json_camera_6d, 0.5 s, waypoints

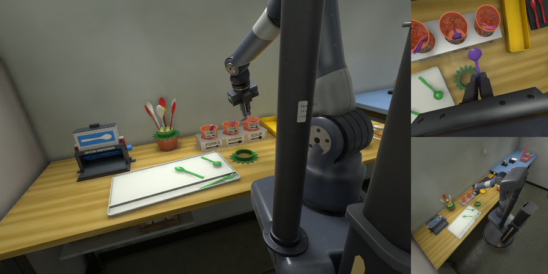R 172 -103 889, 27 70 66, 91 -42 7, 9. Base. Camera 468, -9 -91 -39
{"arm": {"position": [0.172, -0.103, 0.889], "rotation": [-0.325, -0.575, 0.751, 0.906, -0.417, 0.073], "gripper": 0.009}, "base": [0.000, 0.000, 0.000]}

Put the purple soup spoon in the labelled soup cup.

{"arm": {"position": [0.244, -0.162, 0.981], "rotation": [-0.262, -0.469, 0.844, 0.962, -0.194, 0.191], "gripper": 0.007}, "base": [0.000, 0.000, 0.000]}
